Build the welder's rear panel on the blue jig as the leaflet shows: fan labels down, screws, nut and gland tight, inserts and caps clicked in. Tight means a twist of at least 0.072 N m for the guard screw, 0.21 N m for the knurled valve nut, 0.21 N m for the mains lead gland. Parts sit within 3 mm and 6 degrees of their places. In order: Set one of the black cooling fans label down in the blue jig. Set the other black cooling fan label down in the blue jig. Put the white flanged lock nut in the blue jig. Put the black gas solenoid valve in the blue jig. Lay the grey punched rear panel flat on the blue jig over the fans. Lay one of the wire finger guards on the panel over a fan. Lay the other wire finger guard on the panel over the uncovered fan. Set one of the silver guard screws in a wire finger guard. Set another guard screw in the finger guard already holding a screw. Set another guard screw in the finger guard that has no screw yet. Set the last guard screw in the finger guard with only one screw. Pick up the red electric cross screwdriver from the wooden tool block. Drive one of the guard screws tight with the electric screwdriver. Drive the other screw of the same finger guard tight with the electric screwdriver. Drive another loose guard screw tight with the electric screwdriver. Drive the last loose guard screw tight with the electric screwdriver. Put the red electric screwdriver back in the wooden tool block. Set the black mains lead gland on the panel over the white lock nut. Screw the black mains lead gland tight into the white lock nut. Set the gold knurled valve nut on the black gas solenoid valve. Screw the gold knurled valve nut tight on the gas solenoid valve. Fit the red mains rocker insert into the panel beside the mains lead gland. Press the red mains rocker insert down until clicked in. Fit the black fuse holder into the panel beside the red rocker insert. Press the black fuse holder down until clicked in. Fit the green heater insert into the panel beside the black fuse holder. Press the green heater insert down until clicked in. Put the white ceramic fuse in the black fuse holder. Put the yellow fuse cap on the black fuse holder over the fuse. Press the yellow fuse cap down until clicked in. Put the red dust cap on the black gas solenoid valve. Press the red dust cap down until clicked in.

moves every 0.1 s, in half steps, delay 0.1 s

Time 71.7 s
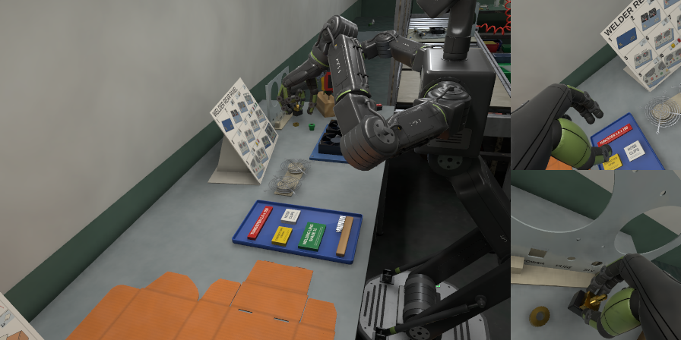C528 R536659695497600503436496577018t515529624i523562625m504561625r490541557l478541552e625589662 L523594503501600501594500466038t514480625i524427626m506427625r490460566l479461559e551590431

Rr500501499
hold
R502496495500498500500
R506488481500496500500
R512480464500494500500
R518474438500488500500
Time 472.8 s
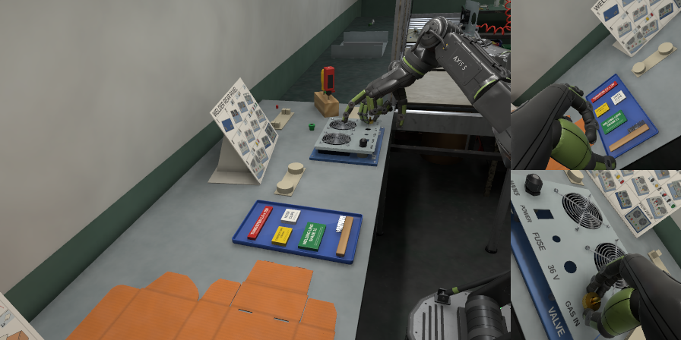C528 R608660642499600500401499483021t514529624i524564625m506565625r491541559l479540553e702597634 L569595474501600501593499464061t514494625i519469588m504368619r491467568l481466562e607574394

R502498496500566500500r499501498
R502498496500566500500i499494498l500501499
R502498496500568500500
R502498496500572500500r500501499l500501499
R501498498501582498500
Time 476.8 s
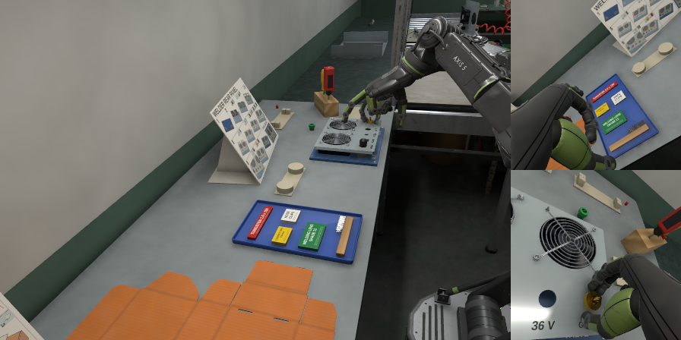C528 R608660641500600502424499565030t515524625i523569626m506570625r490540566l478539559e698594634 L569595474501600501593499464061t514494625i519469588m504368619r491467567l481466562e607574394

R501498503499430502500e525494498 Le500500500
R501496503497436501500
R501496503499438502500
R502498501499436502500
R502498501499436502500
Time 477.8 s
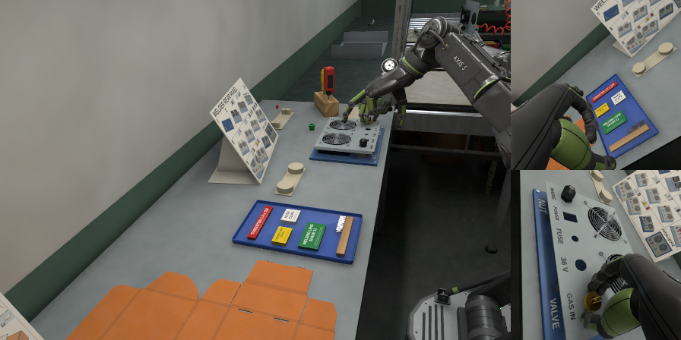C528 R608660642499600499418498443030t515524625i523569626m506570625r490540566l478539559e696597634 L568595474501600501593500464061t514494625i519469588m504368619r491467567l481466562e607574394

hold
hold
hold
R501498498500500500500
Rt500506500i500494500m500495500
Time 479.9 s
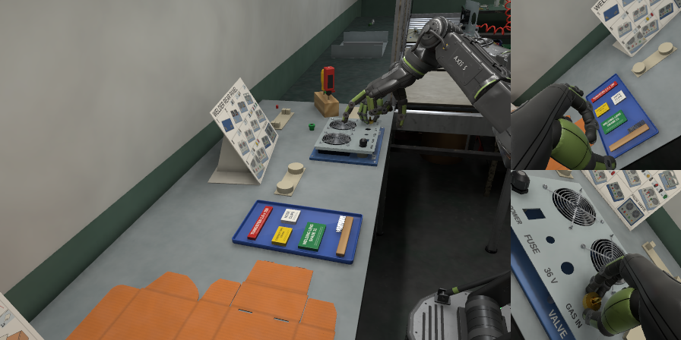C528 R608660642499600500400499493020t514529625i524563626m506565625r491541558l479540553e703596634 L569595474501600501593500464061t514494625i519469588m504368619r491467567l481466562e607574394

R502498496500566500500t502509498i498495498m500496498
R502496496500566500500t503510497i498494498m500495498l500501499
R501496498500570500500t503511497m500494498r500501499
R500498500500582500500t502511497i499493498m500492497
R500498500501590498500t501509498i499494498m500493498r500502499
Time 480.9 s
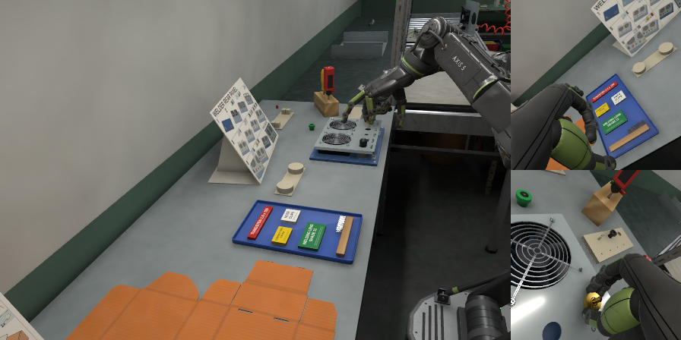C528 R607660642500600502492498600019t515530624i524563626m506566625r490543556l478542551e685599633 L568595474501600500593499464061t514494625i519469588m504368619r491467567l481466562e607574394

R503498499501606498500t500509498i499494498
R503500497499606497500t500510498m500493498e411508468
R503500497499602497500t501511497i499493498m500493497e418488467
R502498495501568498500e443482476
R502498495501526498500t500511497
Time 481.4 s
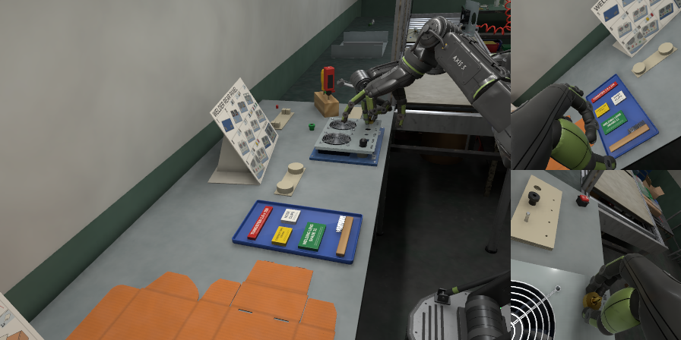C528 R607660642503600501576497565019t516530625i524563626m507566625r490543556l478542551e662600626 L568595474501600500593500464061t514494625i519469588m504368619r491467567l481466562e607574394

Rt500510497m499492497
hold
hold
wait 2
Rt500505499i499496499m500496499
Rt500499500i500499500m500499500
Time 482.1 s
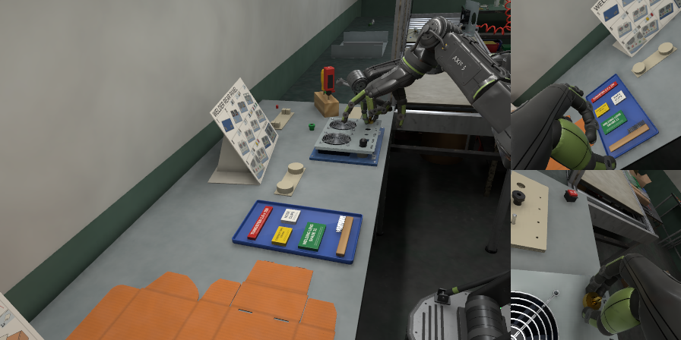C528 R607660642503600502579496561019t516530624i525563626m506566625r490543556l478542551e659599625 L568595474501600500593499464061t514494625i519469588m504368619r491467567l481466562e607574394

Rt500498500i500502500m500502500e496494498
Rt500496500i500504500m500504500
Rt499495500i499507500m500506500r500499502l500499501
Ri499506499m500504500r500498505l501497503
Ri499503499m500500499r500499505l501498505
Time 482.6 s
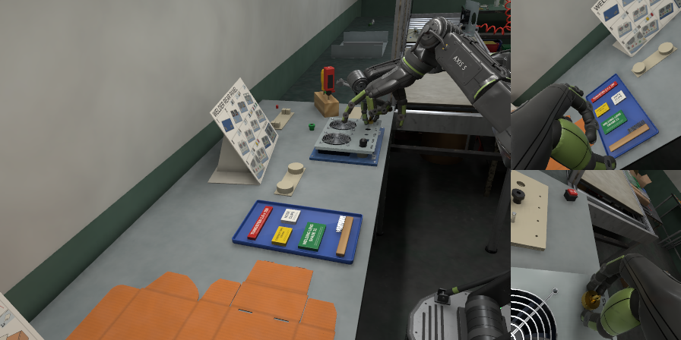C528 R607660641504600501579496562029t516525625i524569626m506571626r490543557l478541552e659598625 L568595473501600501593500464061t514494625i519469588m504368619r491467567l480466562e607574394

Ri500500499m500498500r500499505l501500505
Rr500499505l501500505
R501498503i500499500m500499500e498494499
R501498503499476502500r500499503e510484507
R502498501499436502500l500500501
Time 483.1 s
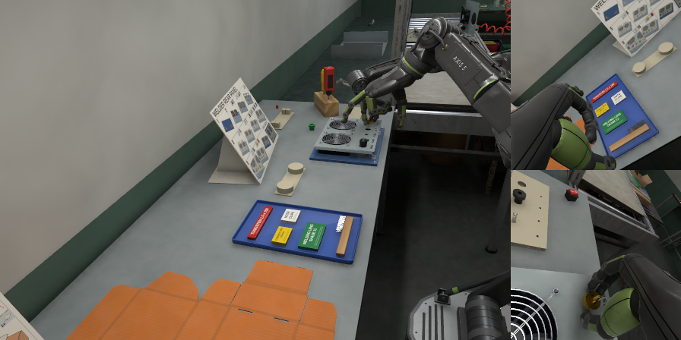C528 R607660641503600501577497563031t515524625i524570625m506569625r490541565l479539559e659597625 L568595473501600501593499464061t514494625i519469588m504368619r491467567l481466562e607574394

R504498500500406500500
R505498498500396500500
R505498498499394502500
R505498498499394502500
R503496499499396502500
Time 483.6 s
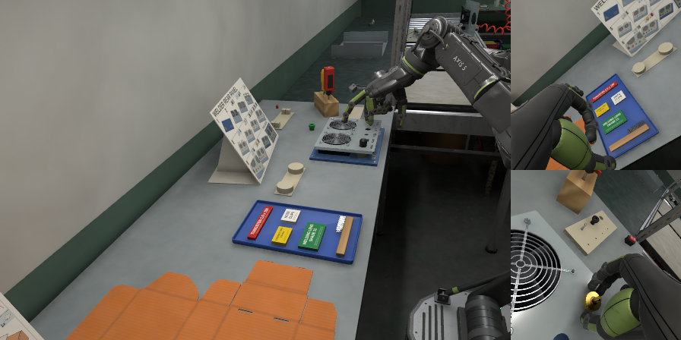C528 R607660641501600502500498600031t516524625i524570625m506569625r490540566l478539560e676594631 L569595474501600501593499464061t514494625i519469588m504368619r491467567l481466562e607574394

R503496499499396502500
R503496499499398502500
R504498500499404502500
R504498502497412501500
R502496501497424501500e535494496 Le501500498
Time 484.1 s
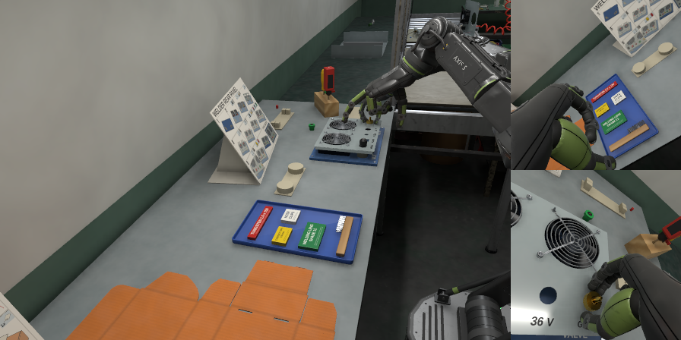C528 R608661641500600502420499560031t516524625i524570625m506569625r490540566l478539560e700595634 L569595474501600501593500464061t514494625i519469588m504368619r491467567l481466562e607574394

R499496502499434502500
R501496503499436502500
R504498502499436502500
R504496502499436502500
R502498501499436502500
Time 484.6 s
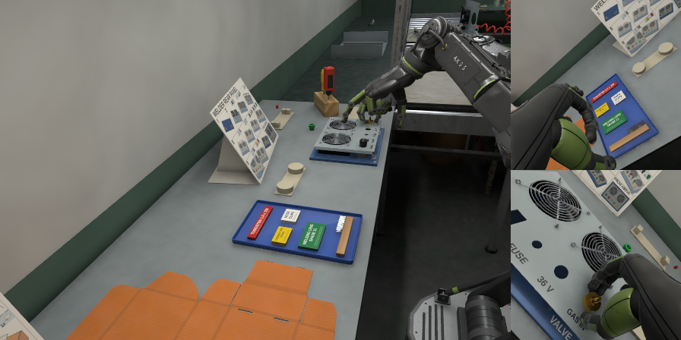C528 R608661642499600500400499502031t516524625i524570625m506569625r490540566l478539560e704594633 L568595474501600501593499464061t514494625i519469588m504368619r491467567l481466562e607574394

R500498500499430502500
R501498498500420500500
R502496496499422502500
R502496496499450502500
hold
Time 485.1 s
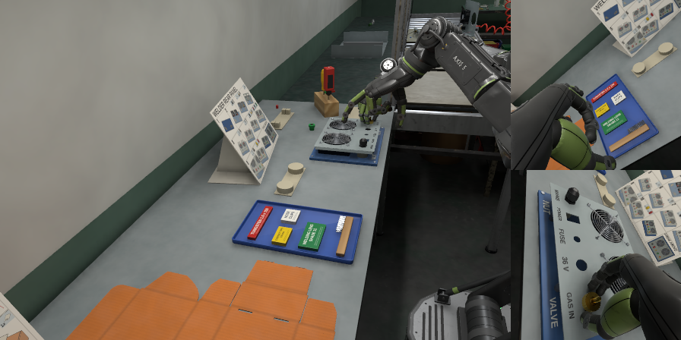C528 R608660642499600498419498441031t516524625i524570625m506569625r490540566l478539560e694597634 L568595474501600500593499464061t514494625i519469588m504368619r491467567l481466562e607574394

R503498499500498500500
hold
R501498498
hold
Rt499505500i500496500m500495500
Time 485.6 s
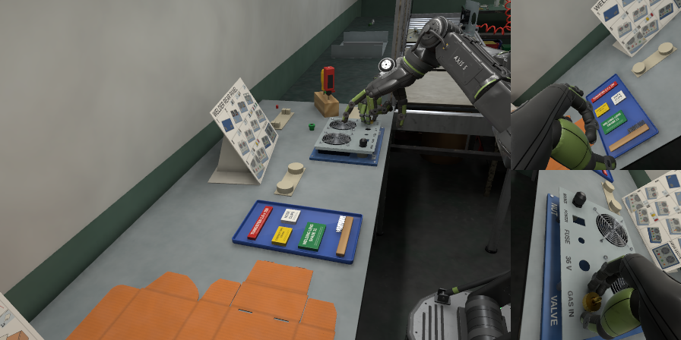C528 R608660642499600498421498438031t516524625i524570625m506569625r490540566l478539560e693597634 L569595474501600501593500464061t514494625i519469588m504368619r491467567l481466562e607574394

hold
Rt500505500i500496500m500495500
Rt500501500i500496500m500495500
Ri500496501m500499500
Ri500496500m500500499
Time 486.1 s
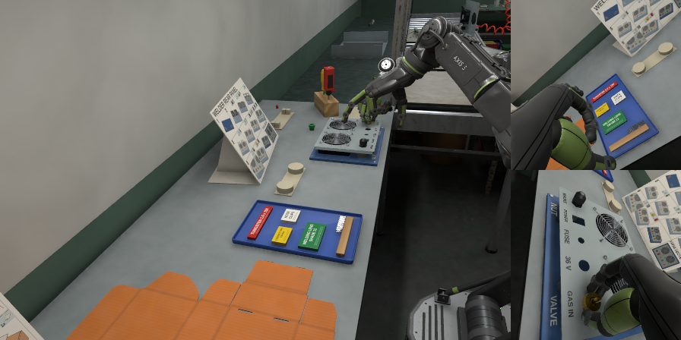C528 R608660642499600498421498438022t515527625i524564625m507565626r490540566l478539560e692597634 L569595474501600500593499464061t514494625i519469588m504368619r491467567l481466562e607574394

Ri500494500
Rt500505499i499498499m500497499
Rt501509498i499497499m500494499r500500498l501500498
Rt501511497i499496498r500500497
Rr500500497l501500497
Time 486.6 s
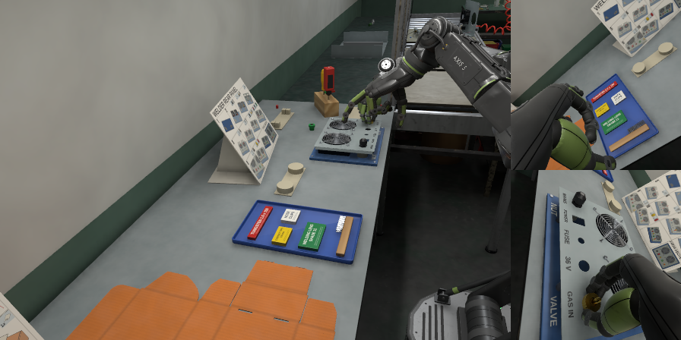C528 R608660642499600498421498438020t515528625i524563626m507564625r490540565l479539559e692597634 L568595474501600500593499464061t514494625i519469588m504368619r491467567l481466562e607574394

Rr500500497
R503498499500516500500r500500497l501500497
R503498499500548500500i499495499m499494498r500500497
R503498499503574499500r500500497l500500498
R503496499503576499500t501510498r500500497l500500498
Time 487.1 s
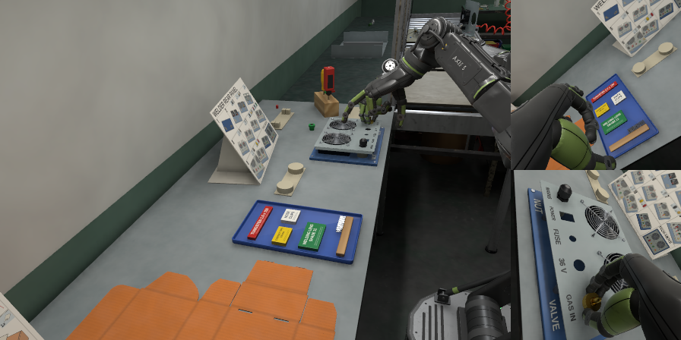C528 R608661642499600499409499458020t515529624i524563626m506564626r490540561l480539555e696597634 L568595474501600500593499464061t514494625i519469588m504368619r491467567l481466562e607574394

R501496498500568500500t501511497i499494498m500493497l500500498
R501498498500566500500r500501498l500501498
R501498498500564500500
R502498496500566500500
R502496496500568500500r499501499l500501499
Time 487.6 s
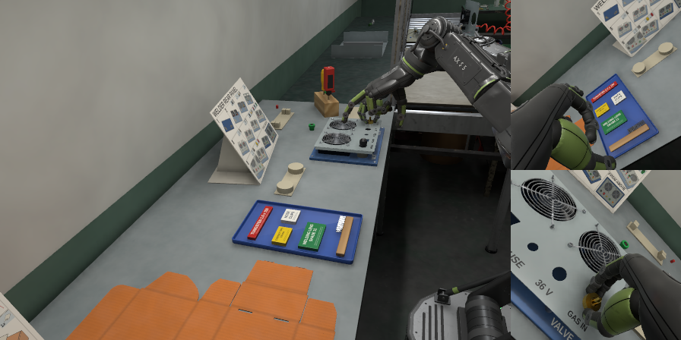C528 R608661642499600500402499519019t514529624i524562625m507564625r491540557l479540552e705595633 L568595474501600500593499464061t514494625i519469588m504368619r491467567l481466562e607574394

R501498498502572501500
R501498498503580499500
R501498498501590498500m499492497r500502499l500501499
R501498498500600500500
R501498498501606498500
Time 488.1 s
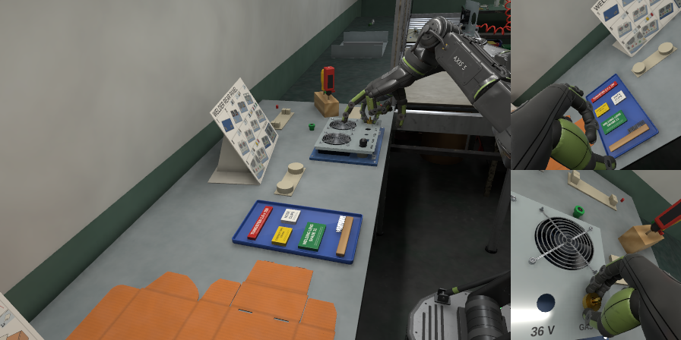C528 R607661642500600501441499581019t514529624i524562625m506565625r490542556l478542551e698596634 L568595474501600500593499464061t514494625i519469588m504368619r491467567l481466562e607574394

R501498498501606498500e395502489
R501498498501608498500
R501498498501606498500
R501498498499606497500
R501500498499608497500e412510466
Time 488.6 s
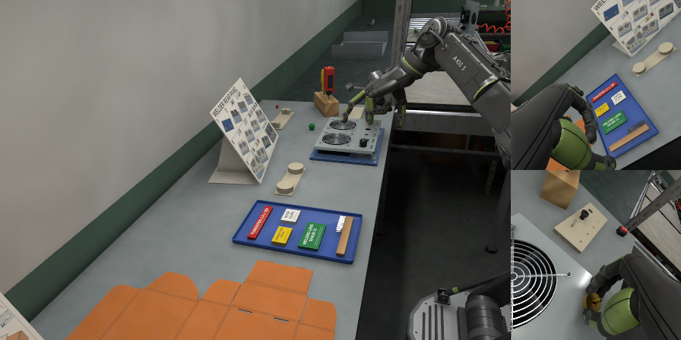C528 R607661642501600502534498594019t514529624i524562625m506564625r490543556l478542550e674598631 L568595474501600500593499464061t514494625i519469588m504368619r491467567l481466562e607574394

R500500496499598497500t501510498e421490466
R500498496501556498500m500495499
R502498496500518500500
Rm500494498
hold
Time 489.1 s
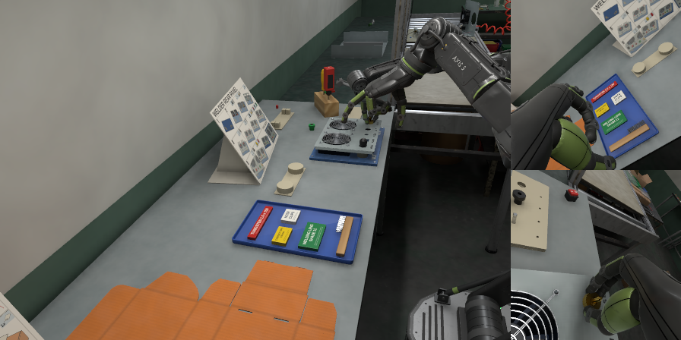C528 R607660642503600501579497562015t515532624i524561625m506564626r490543556l478542550e659598625 L568595474501600500593499464061t514494625i519469588m504368619r491467567l481466562e607574394

hold
hold
hold
Rt500504499i499498499m500497499
Rt500501500i500499500m500499500e496494498
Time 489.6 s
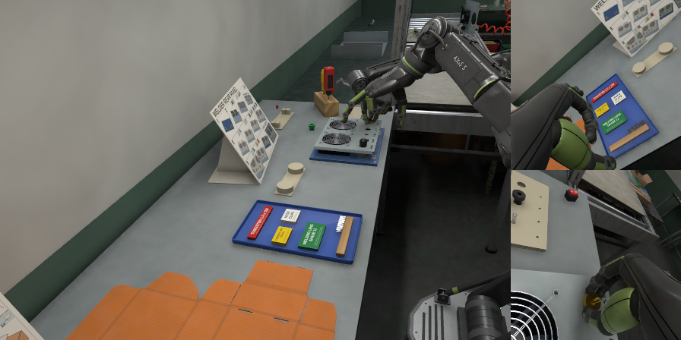C528 R607660642503600501579497562018t516531624i524562625m506565626r490543556l478542550e659598625 L568595474501600501593499464061t514494625i519469588m504368619r491467567l481466562e607574394

Rt500498500i500502500m500502500
R501500498500500500500t500494500i500506500m500505500r500500501l500500501
Ri500508500m500506499r500498504l500498504
Rt500496500i499505500m500502499r500499505l500499505
Ri499502500r500499505l501499504
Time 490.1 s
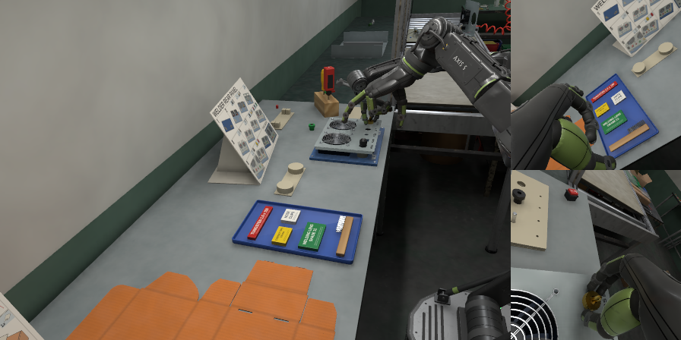C528 R607660641503600501579497561028t516526624i524569625m506570625r490542558l478541553e659597625 L568595473501600501593499464061t514494625i519469588m504368619r491467567l481466562e607574394

Rr500499506l501499504
Rl501499504
R502500501500498500500e498488499
R502500501500468500500r500500501
R503500499500426500500
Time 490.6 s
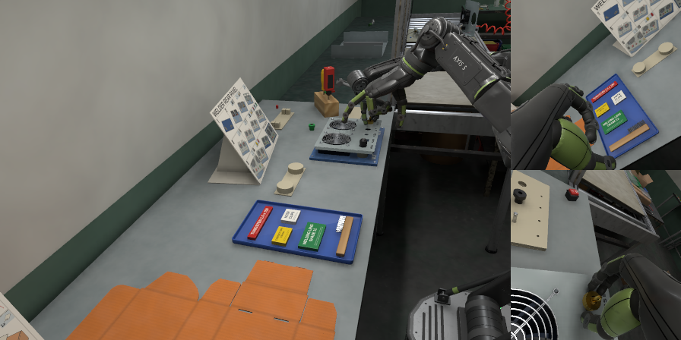C528 R607660641503600501577497564030t515524624i523570625m506570625r490540565l478539559e658596625 L568595473501600501593499464061t514494625i519469588m504368619r491467567l481466562e607574394

R504498500500400500500
R507500499497394501500
R505498498497394501500
R504498500499394502500
R503498499501394503500
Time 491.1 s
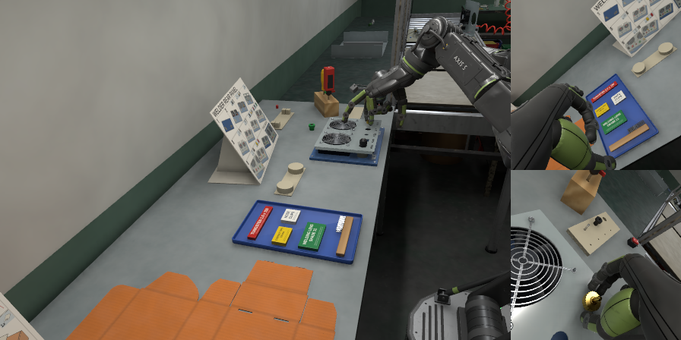C528 R607661641502600501496499600030t516524624i523570625m506570625r490540566l478540559e677593632 L569595474501600501593500464061t514494625i519469588m504368619r491467567l481466562e607574394

R503496499501394503500t499500500
R504496500499398502500
R504496500499406502500
R504496500499414502500
R502496501499424502500
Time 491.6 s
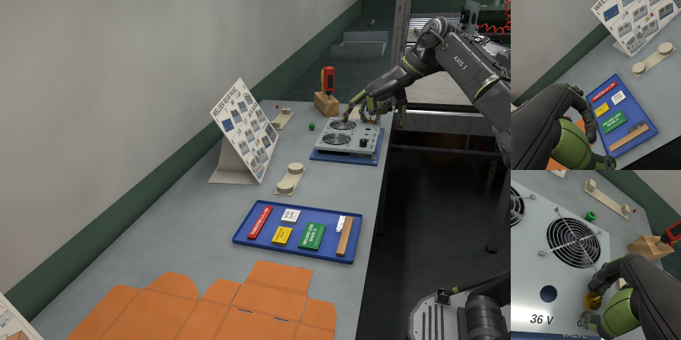C528 R608661641500600501418500558030t515525624i523570625m506570625r490540566l478540559e700594634 L569595474501600501593500464061t514494625i519469588m504368619r491467567l481466562e607574394

R501496503499432502500
R501496503499436502500
R502496501499438502500e496494500 Le500502500
R502498501499438502500
R502496501499438502500
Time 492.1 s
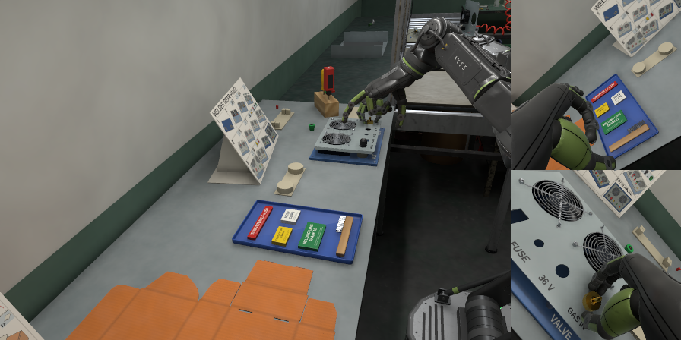C528 R608661642500600500400500500030t515525624i523570625m506570625r490540566l478540559e704594634 L568595474501600500593499464061t514494625i519469588m504368619r491467567l481466562e607574394

R503498499499432502500e469516501 Le501500498
R501498498499418502500e452528500
R502498496499424502500
R502498496499454502500
R501498498
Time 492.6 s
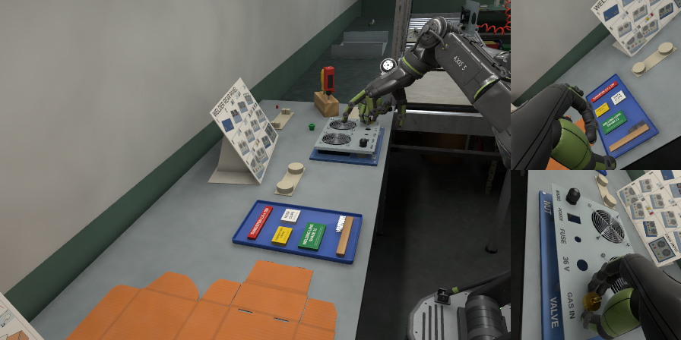C528 R608661642499600498420498440030t515525624i523570625m506570625r490540566l478540559e694598634 L568595474501600500593499464061t514494625i519469588m504368619r491467567l481466562e607574394

R503498499500498500500
hold
hold
R501498498
Rt500504500i500495500m501496500
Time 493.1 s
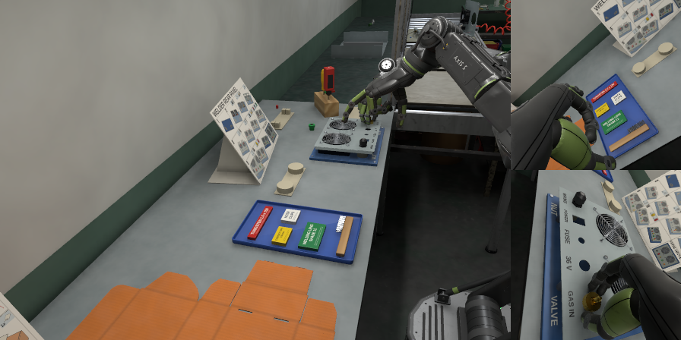C528 R608661642499600498421498438030t515525624i523570625m506570625r490540566l478540559e693598634 L569595474501600501593500464061t514494625i519469588m504368619r491467567l480466562e607574394

hold
Rt500504500i500495500m500496500
Rt500504500i500495500m500495500
Rt500504500i500495500
Rt500502500i500495500m500498500
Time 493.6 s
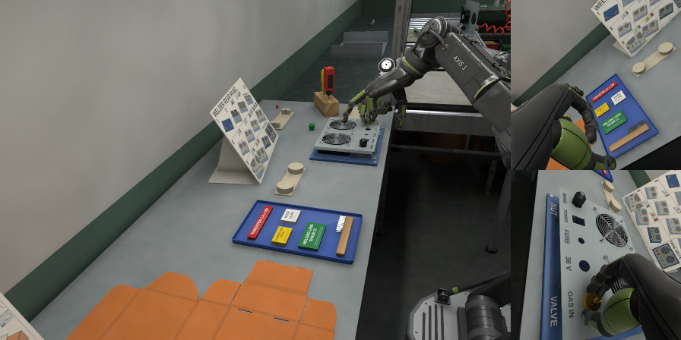C528 R608660642499600498421498438021t515529624i524563626m506565625r490540566l478540559e693598634 L568595474501600500593499464061t514494625i519469588m504368619r491467567l481466562e607574394

Rt500504499i500498499m500498499
Rt500509498i499496499m500495499r500500498l501500498
Rt501512497i499494498m500493498r500500497
Rl501500497
Rr500500497
Rr500500497l500500498
